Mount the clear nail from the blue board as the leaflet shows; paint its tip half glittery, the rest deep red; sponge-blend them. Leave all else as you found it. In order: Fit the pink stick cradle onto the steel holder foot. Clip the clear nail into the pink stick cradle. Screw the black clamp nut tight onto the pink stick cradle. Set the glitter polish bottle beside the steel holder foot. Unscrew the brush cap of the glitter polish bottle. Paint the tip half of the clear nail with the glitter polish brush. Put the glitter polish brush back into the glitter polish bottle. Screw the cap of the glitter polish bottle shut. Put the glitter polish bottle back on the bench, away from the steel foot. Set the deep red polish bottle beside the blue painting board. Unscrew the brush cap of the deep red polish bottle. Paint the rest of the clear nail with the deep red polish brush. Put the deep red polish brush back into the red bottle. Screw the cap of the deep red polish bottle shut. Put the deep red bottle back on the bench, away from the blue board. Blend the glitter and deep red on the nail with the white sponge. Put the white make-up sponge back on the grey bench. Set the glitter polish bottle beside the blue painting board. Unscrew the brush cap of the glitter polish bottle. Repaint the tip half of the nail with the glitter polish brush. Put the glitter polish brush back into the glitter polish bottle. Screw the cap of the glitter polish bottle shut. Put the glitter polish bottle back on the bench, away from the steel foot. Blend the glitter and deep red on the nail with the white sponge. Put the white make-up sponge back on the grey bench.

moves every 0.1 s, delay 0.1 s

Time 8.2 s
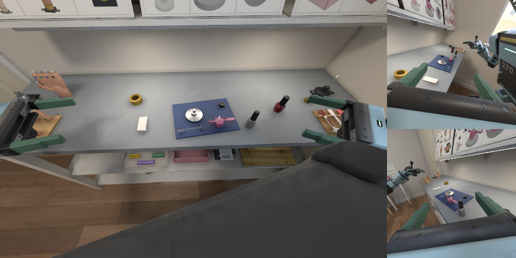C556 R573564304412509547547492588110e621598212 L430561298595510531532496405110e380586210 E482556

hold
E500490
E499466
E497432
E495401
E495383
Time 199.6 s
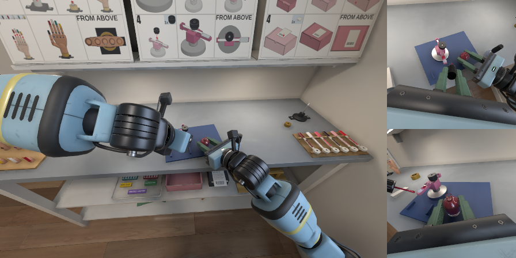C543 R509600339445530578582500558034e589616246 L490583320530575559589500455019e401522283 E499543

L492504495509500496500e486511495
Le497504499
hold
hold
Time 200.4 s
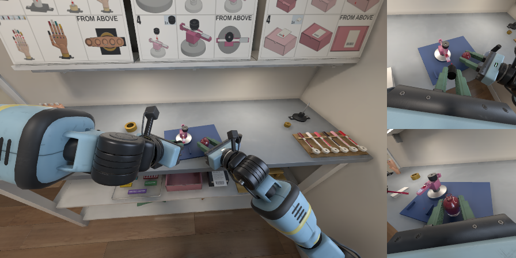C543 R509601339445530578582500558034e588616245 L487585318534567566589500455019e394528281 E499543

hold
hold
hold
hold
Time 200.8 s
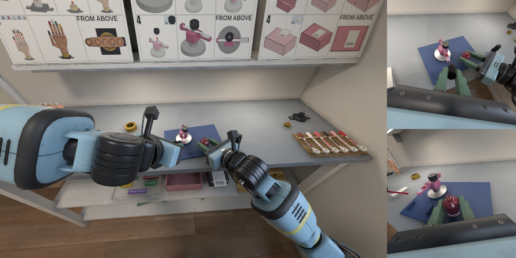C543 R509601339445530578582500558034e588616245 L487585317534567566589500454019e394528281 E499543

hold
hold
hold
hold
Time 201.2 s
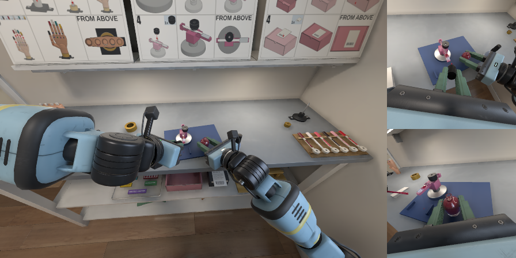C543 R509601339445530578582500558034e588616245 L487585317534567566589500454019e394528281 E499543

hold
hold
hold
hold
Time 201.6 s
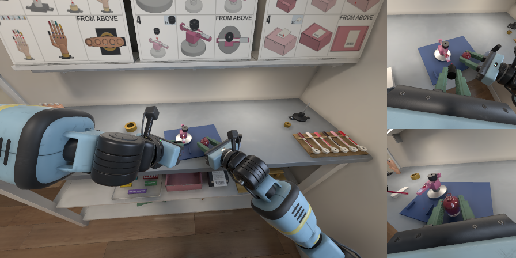C543 R509601339445530578582500558034e588616245 L487585317534567566589500454019e394528281 E499543

hold
hold
hold
hold
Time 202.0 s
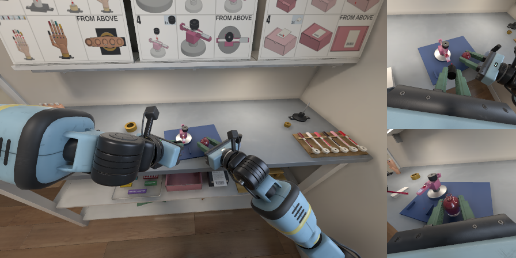C543 R509601339445530578582500558034e588616245 L487585317534567566589500454019e394528281 E499543

hold
hold
hold
hold
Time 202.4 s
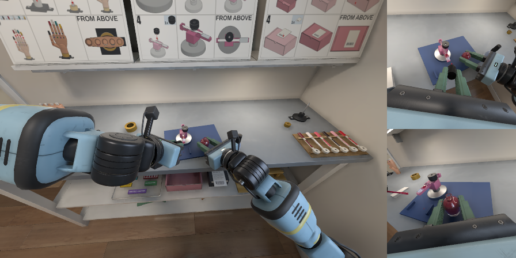C543 R509601339445530578582500558034e588616245 L487585317534567566589500454019e394528281 E499543

hold
hold
hold
hold
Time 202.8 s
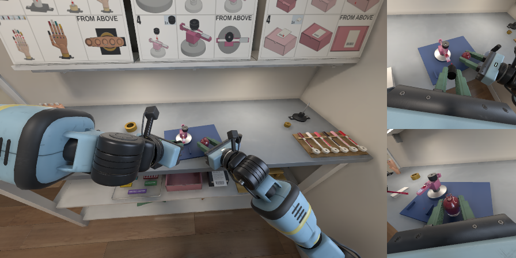C543 R509601339445530578582500558034e588616245 L487585317534567566589500454019e394528281 E499543

hold
hold
hold
hold
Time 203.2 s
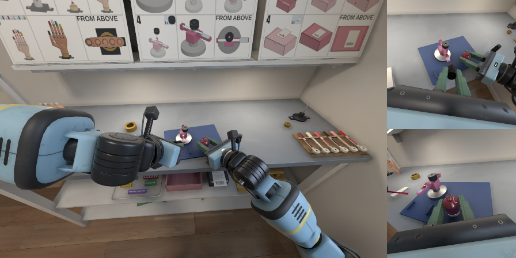C543 R509601339445530578582500558034e588616245 L487585317534567566589500454019e394528281 E499543

hold
hold
hold
hold
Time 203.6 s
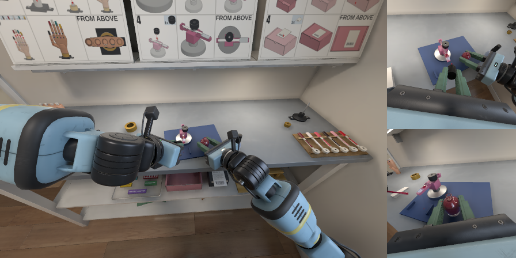C543 R509601339445530578582500558034e588616245 L487585317534567566589500454019e394528281 E499543

hold
hold
hold
hold
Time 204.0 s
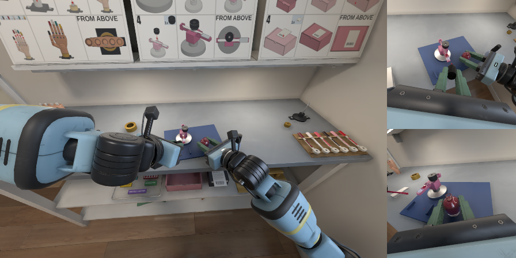C543 R509601339445530578582500558034e588616245 L487585317534567566589500454019e394528281 E499543

hold
hold
hold
hold
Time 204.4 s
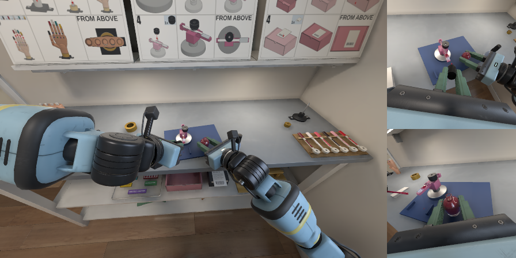C543 R509601339445530578582500558034e588616245 L487585317534567566589500454019e394528281 E499543

hold
hold
hold
hold
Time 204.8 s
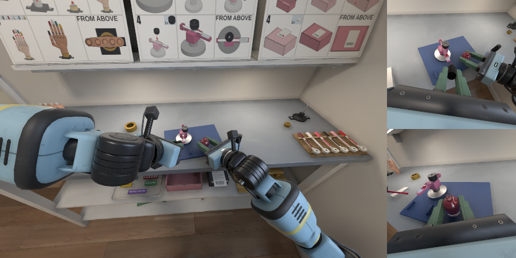C543 R509601339445530578582500558034e588616245 L487585317534567566589500454019e394528281 E499543

hold
hold
hold
hold
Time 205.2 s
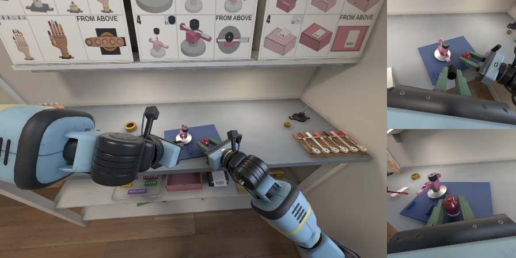C543 R509601339445530578582500558034e588616245 L487585317534567566589500454019e394528281 E499543

hold
hold
hold
hold
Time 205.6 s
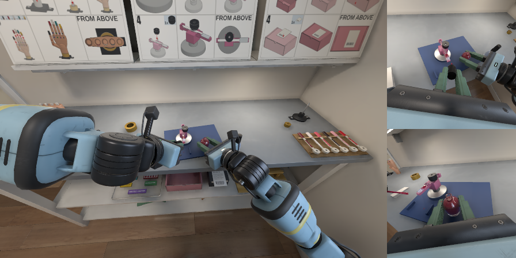C543 R509601339445530578582500558034e588616245 L487585317534567566589500454019e394528281 E499543

hold
hold
hold
hold
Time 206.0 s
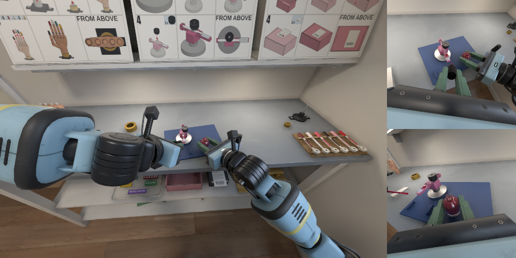C543 R509601339445530578582500558034e588616245 L487585317534567566589500454019e394528281 E499543

hold
hold
hold
hold
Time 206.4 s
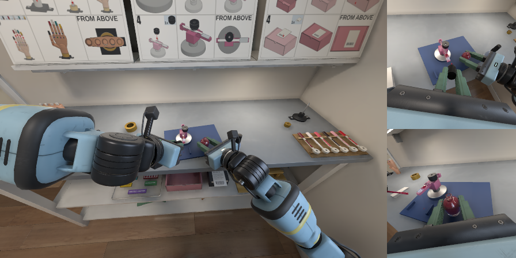C543 R509601339445530578582500558034e588616245 L487585317534567566589500454019e394528281 E499543

hold
hold
hold
hold
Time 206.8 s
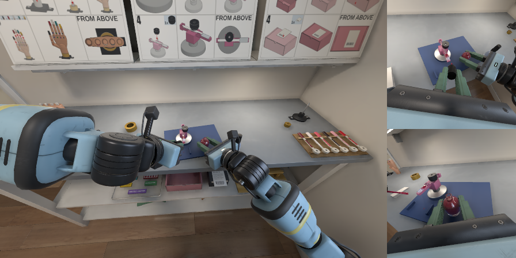C543 R509601339445530578582500558034e588616245 L487585317534567566589500454019e394528281 E499543

hold
hold
hold
hold
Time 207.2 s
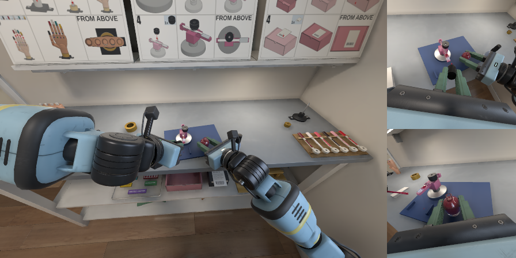C543 R509601339445530578582500558034e588616245 L487585317534567566589500454019e394528281 E499543

hold
hold
hold
hold
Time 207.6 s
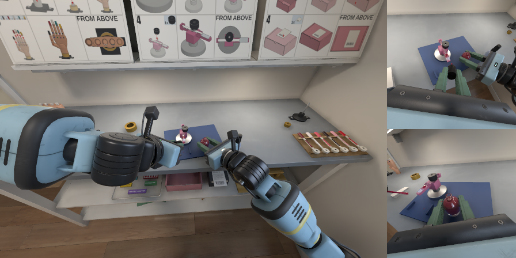C543 R509601339445530578582500558034e588616245 L487585317534567566589500454019e394528281 E499543

hold
hold
hold
hold
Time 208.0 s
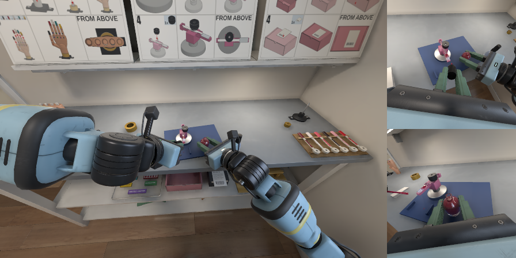C543 R509601339445530578582500558034e588616245 L487585317534567566589500454019e394528281 E499543

hold
hold
hold
hold
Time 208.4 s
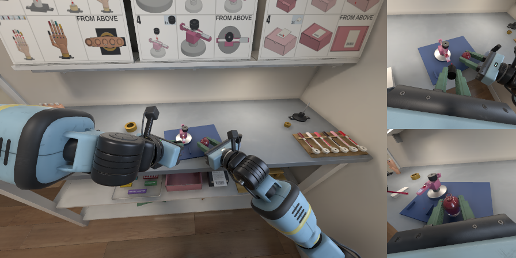C543 R509601339445530578582500558034e588616245 L487585317534567566589500454019e394528281 E499543

hold
L497501509
L494502517
L492503520
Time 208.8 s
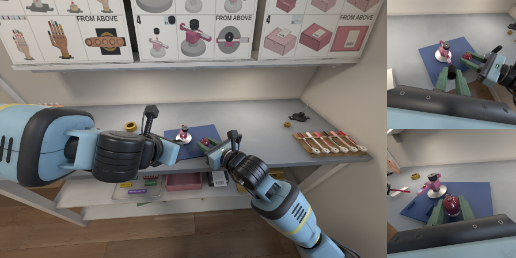C543 R509601339445530578582500558034e588616246 L486585320533567566589500455019e394528281 E499543

L493504519
L496505513e498500499
L500505507
L502503503
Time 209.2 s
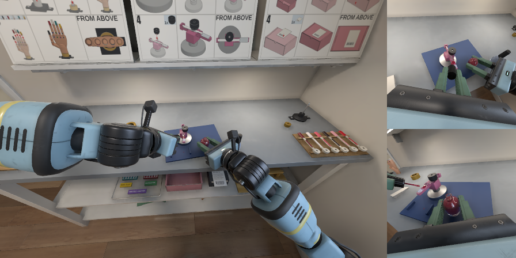C543 R509600339445530578582500558034e589616245 L484586326534567566589500454019e392529279 E499543

L503503501
L502502499
L501501497
L501501495
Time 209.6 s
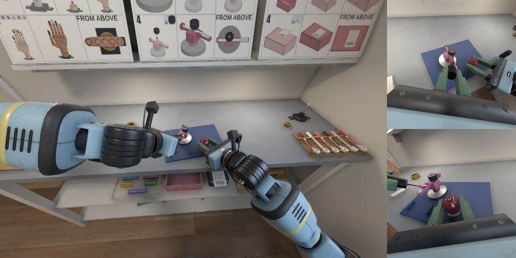C543 R509600339445530578582500558034e588616246 L485587327533567567589500455019e393529280 E499543

L501500495
L500498498
L499496502
L500497505
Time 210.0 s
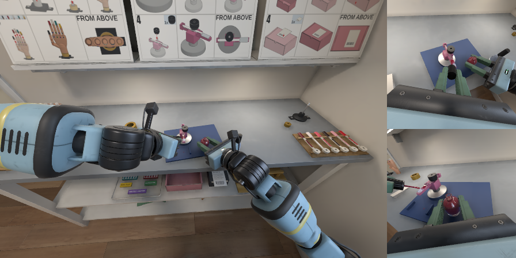C543 R509600339445530578582500558034e588616246 L485586325534567566589500454019e393529280 E499543

L502500506
L503502505
L502503502
L501502499
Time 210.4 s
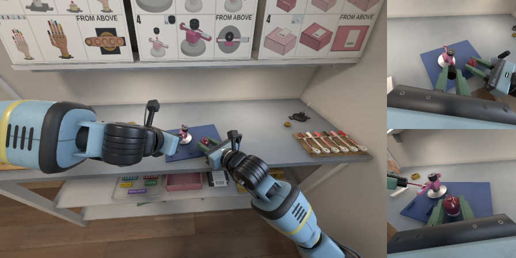C543 R509600339445530578582500558034e588616246 L486586327534567566589500454019e393529280 E499543

L500501497
L500501495
L500501495
L501498498
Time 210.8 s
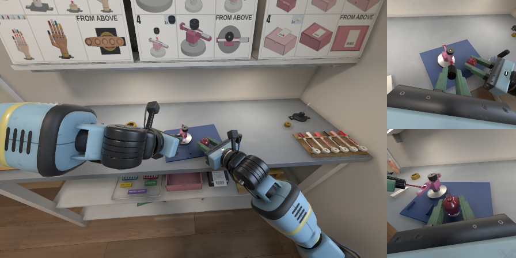C543 R509600339445530578582500558034e588616246 L486586325534567567589500455019e393530281 E499543

L502496502
L502497506
L502501507
L501503504e502499501
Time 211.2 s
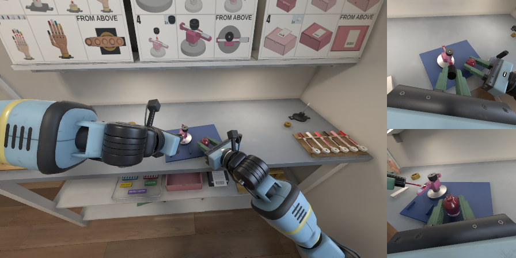C543 R509600339445530578582500558034e588616246 L486585326534567566589500455019e394529281 E499543

L500503501
L500502499
L500502497
L500501495
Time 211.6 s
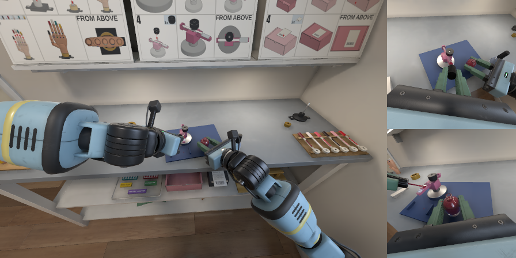C543 R509600339445530578582500558034e588616246 L487586327534567566589500455019e394529281 E499543

L501501495
L503499498
L504497502
L503498506
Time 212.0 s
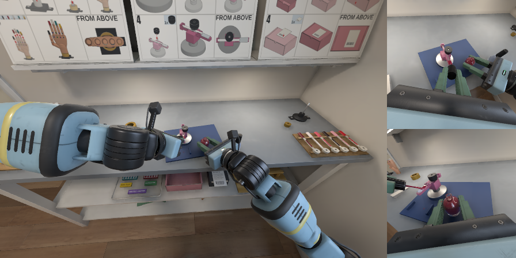C543 R509600339445530578582500558034e589616246 L487586325534567566589500454019e394529281 E499543

L501502507
L499504504
L498503502
L498502499
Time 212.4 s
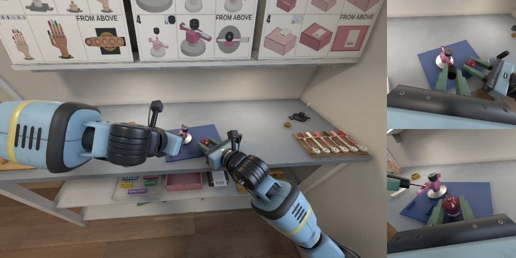C543 R509600339445530578582500558034e588616245 L488587327534567566589500454019e395530282 E499543

L499501497
L500501495
L501500495
L502497495e502494500
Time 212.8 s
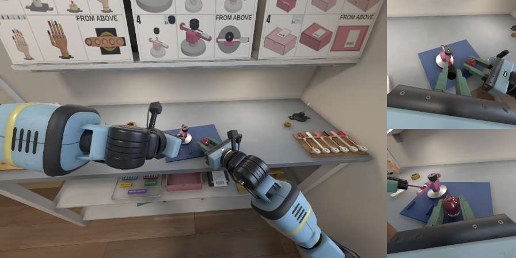C543 R509600339445530578582500558034e588616246 L487587326534567567589500455019e395530281 E499543

L503494497498500501500e503489500
L507492502493500503500e513484503
L512493506487499506500e523480507
L518492509480499510500e532488513
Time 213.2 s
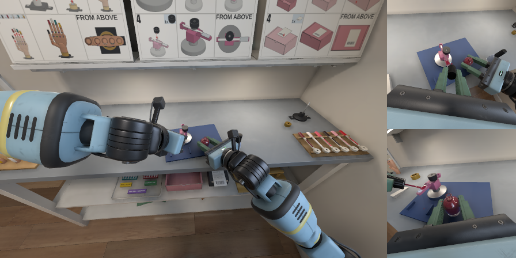C543 R509600339445530578582500558034e589616246 L489584325531572562589500455019e397526282 E499543

L522492510475499512500e541497517
L524493510474499511500e548498517
L525495509477499510500
L524498509479499510500
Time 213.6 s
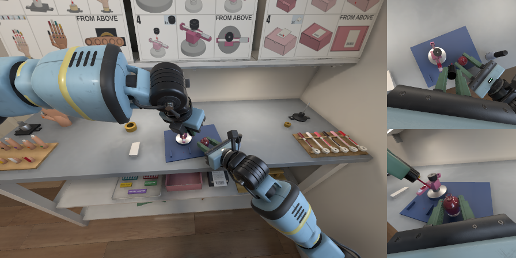C543 R509601339445530578582500558034e588616245 L499581330516593534590500457019e414523288 E499543

L523499509480499510500
L522499510481499509500
L519500509484499507500
L512501506490499504500
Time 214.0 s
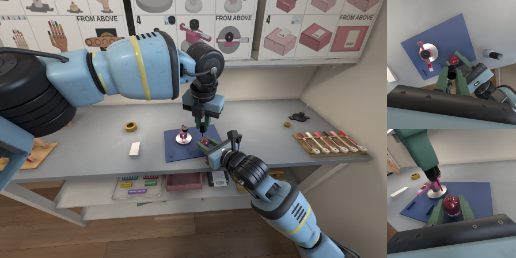C543 R509601339445530578582500558034e588616245 L509580334502600506590500457019e438524292 E499543

L504500503496499502500
hold
hold
hold
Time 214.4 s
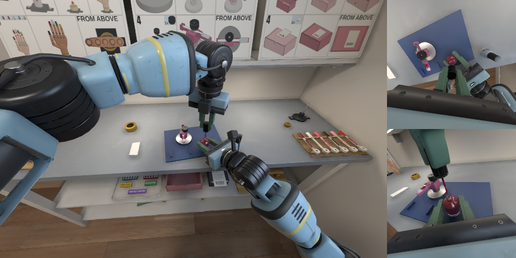C543 R509601339445530578582500558034e589616245 L511580335499600499591500458019e448526292 E499543

hold
hold
hold
hold
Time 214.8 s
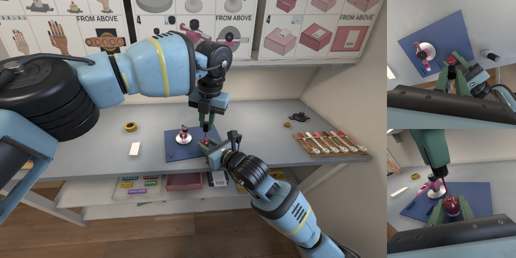C543 R509601339445530578582500558034e588616245 L511580335499600500591500458019e447526292 E499543

hold
hold
hold
hold
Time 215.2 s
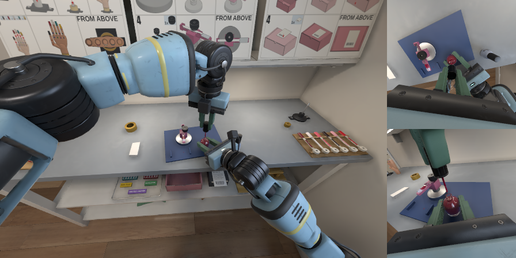C543 R509601339445530578582500558034e588616245 L511580335499600500591500458019e447526292 E499543

hold
hold
hold
hold
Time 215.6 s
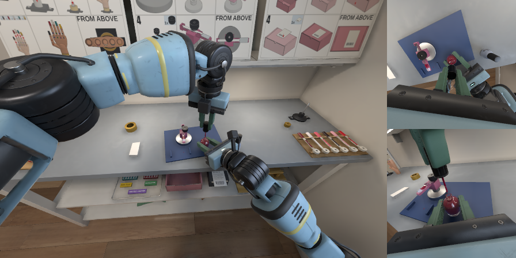C543 R509601339445530578582500558034e588616245 L511580335499600500591500458019e447526292 E499543

hold
hold
hold
hold
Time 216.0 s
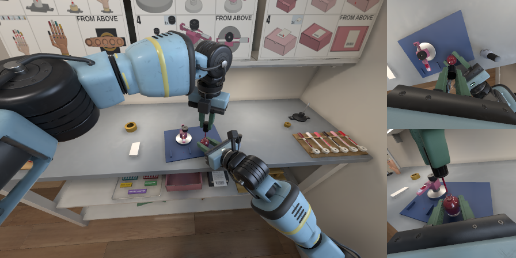C543 R509601339445530578582500558034e588616245 L511580335499600500591500458019e447526292 E499543

hold
hold
hold
hold
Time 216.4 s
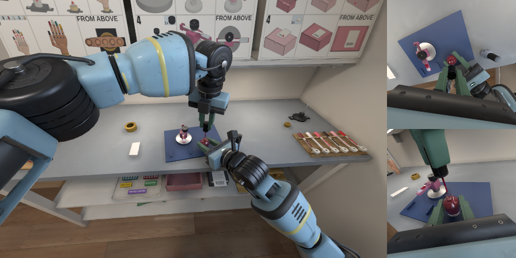C543 R509601339445530578582500558034e588616245 L511580335499600500591500458019e447526292 E499543

hold
hold
hold
hold
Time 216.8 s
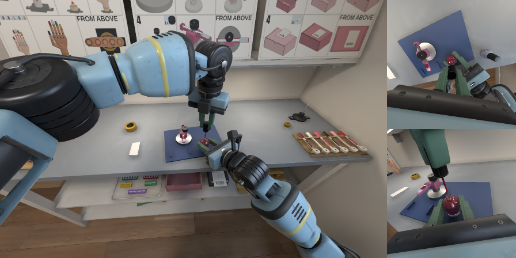C543 R509601339445530578582500558034e588616245 L511580335499600500591500458019e447526292 E499543

hold
hold
hold
hold
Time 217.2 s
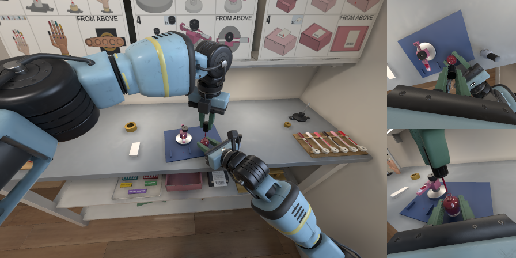C543 R509601339445530578582500558034e588616245 L511580335499600500591500458019e447526292 E499543

hold
hold
hold
hold
